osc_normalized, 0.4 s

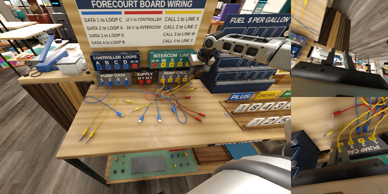R 515 -505 148, 34 -11 -93, 31 95 0, 13. L 445 330 240, 64 0 -76, -1 100 0, 27. Base. Head -23 43. Camera 116 -32 470, 67 -29 -68, -39 -92 0

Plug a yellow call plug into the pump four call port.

[0.013, -0.006, -0.190, -0.003, -0.006, 0.006, 0.99, 0.000, 0.000, 0.000, 0.000, 0.000, 0.000, 0.51, 0.000, 0.000, 0.000, 0.000, 0.000]
